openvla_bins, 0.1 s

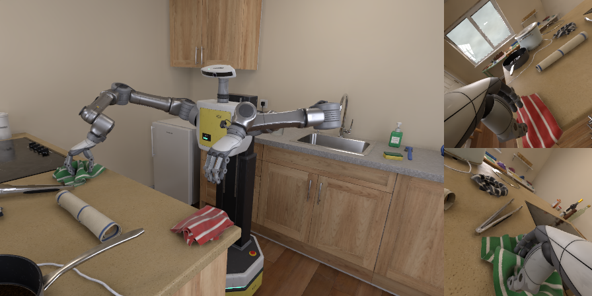R -630 102 1179, -4 96 28, -93 7 -37, 51, tips 13 17 135, 25 84 136, 7 84 136, -11 85 131. L -18 96 873, -10 97 21, 60 -12 79, 32, tips 15 -27 134, 25 -75 135, 6 -75 136, -11 -76 131. Base. Camera 1400, 4 -96 -28

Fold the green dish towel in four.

128 128 128 128 128 128 126 128 128 128 128 128 128 128 128 128 128 128 128 128 128 128 128 128 128 79 128 128 128 128 128 128 128 128 128 128 128 128 128 128 128
